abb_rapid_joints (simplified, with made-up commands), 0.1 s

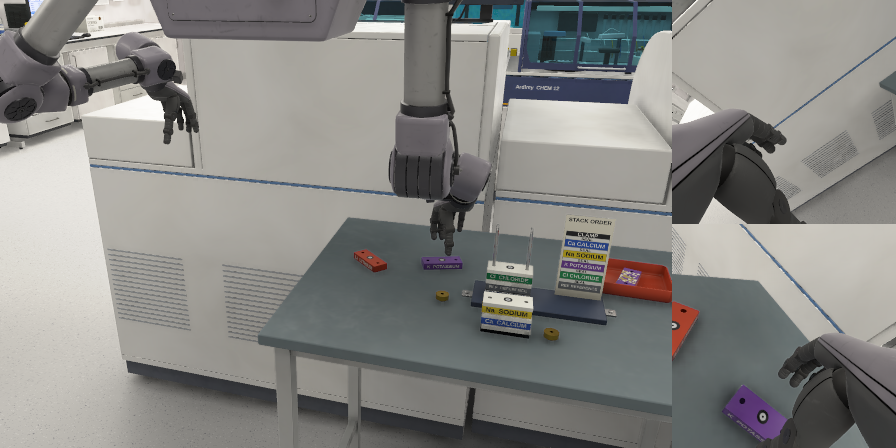R joints -3 1 84 19 -48 -31, 440 -234 63, 0 1 -100, 93 38 0, 70, tips 15 4 124, 24 89 126, 5 89 126, -15 90 122, -37 90 109. L joints -21 44 126 25 -62 28, 397 395 290, 0 0 -100, -100 0 0, 96, tips 15 12 123, 26 -105 124, 5 -106 125, -16 -106 122, -40 -102 103. Torso joints 718. Base. Camera -837 -344 628, 89 26 -38, 27 -96 -1
T_ROB_R: MoveAbsJ [-3.0,0.9,84.0,19.3,-47.6,-30.7], v10, fine, tool0;
T_ROB_R: g_MoveTo 69.9;
T_ROB_R: Set_thumb [14.9,4.2,124.4];
T_ROB_R: Set_index [24.4,89.4,125.8];
T_ROB_R: Set_middle [5.0,88.8,125.6];
T_ROB_R: Set_ring [-14.6,89.5,121.8];
T_ROB_R: Set_little [-37.0,89.5,108.8];
T_ROB_L: MoveAbsJ [-21.2,44.4,125.7,24.6,-61.9,27.6], v10, fine, tool0;
T_ROB_L: g_MoveTo 96.0;
T_ROB_L: Set_thumb [15.0,12.0,123.1];
T_ROB_L: Set_index [25.9,-105.4,124.4];
T_ROB_L: Set_middle [5.0,-106.2,125.3];
T_ROB_L: Set_ring [-16.1,-106.3,121.7];
T_ROB_L: Set_little [-39.7,-102.0,103.2];
Set_torso [718.2];
Set_base [0.0,0.0,0.0];

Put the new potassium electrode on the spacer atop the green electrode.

T_ROB_R: MoveAbsJ [-1.9,0.7,78.9,20.2,-43.6,-32.6], v300, fine, tool0;
T_ROB_R: Set_thumb [15.1,4.3,125.1];
T_ROB_R: Set_index [24.8,89.5,125.8];
T_ROB_R: Set_middle [5.0,88.9,125.6];
T_ROB_R: Set_ring [-15.1,89.6,121.8];
T_ROB_R: Set_little [-36.8,89.7,109.3];
T_ROB_L: MoveAbsJ [-21.2,44.4,125.7,24.7,-61.9,27.6], v10, fine, tool0;
Set_base [0.1,-0.2,0.0];
